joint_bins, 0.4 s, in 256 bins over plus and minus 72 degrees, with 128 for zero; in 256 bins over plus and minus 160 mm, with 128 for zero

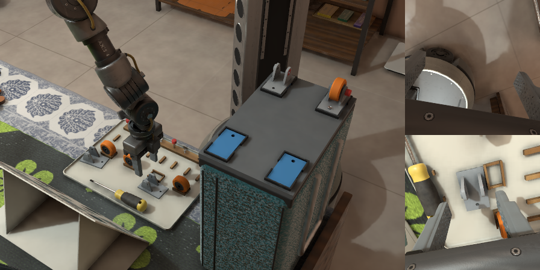R joints 56 70 -122 102 -28 -21 72, 258 -498 577, -1 0 -100, -65 76 0, 56. L joints 58 97 -125 123 -26 -26 11, 131 525 674, 0 0 -100, 100 4 0, 110. Torso joints 673. Base. Camera 1200 -598 1560, -70 20 -68, 27 96 0

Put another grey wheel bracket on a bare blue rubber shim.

128 128 128 127 128 128 128 130 128 128 128 128 128 128 128 255 128 128 128 128
